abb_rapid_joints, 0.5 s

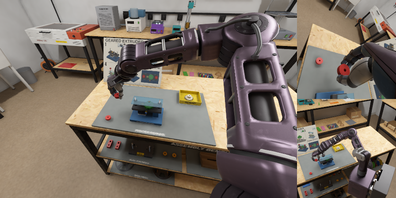R joints 125 36 -122 107 87 -45 47, 528 -69 175, 0 -1 -100, 90 44 0, 21, tips 13 22 104, 20 55 105, 5 56 105, -8 36 47, -18 35 43. Torso joints 603. Base. Head -24 42. Camera 128 -35 492, 68 -30 -67, -40 -92 0
MoveAbsJ [125.5,36.4,-122.4,107.3,86.9,-45.4,47.4], vmax, fine, tool0;
g_MoveTo 21.1;
Set_thumb [12.8,21.9,104.4];
Set_index [19.9,55.5,105.3];
Set_middle [5.3,55.9,105.0];
Set_ring [-8.2,36.0,46.9];
Set_little [-18.3,34.7,42.6];
Set_torso [603.1];
Set_base [0.0,0.0,0.0];
Set_head [-23.7,41.7];

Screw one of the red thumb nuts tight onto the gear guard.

MoveAbsJ [116.3,59.2,-110.4,98.8,122.7,-59.1,-34.5], vmax, fine, tool0;
g_MoveTo 6.5;
Set_thumb [14.1,38.8,99.4];
Set_index [18.2,45.8,102.3];
Set_middle [5.1,47.9,102.0];
Set_ring [-8.2,36.2,46.6];
Set_little [-18.2,35.4,42.8];
Set_head [-23.5,41.8];
